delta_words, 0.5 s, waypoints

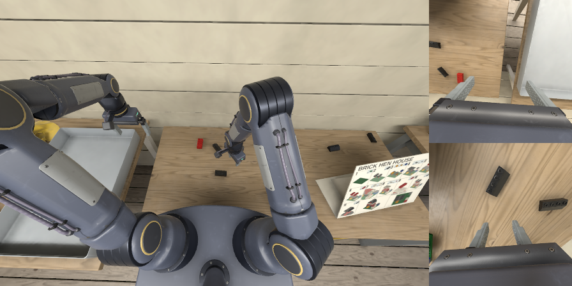R 104 751 391, 9 99 5, -53 1 85, 50. L -332 528 402, 0 100 0, -100 0 2, 110. Base. Camera 835, 0 83 55, 100 0 0

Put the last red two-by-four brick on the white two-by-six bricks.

R left 123 down 16 away 96 tipnear 4 ccw 44 tipleft 3 L right 0 B500500500
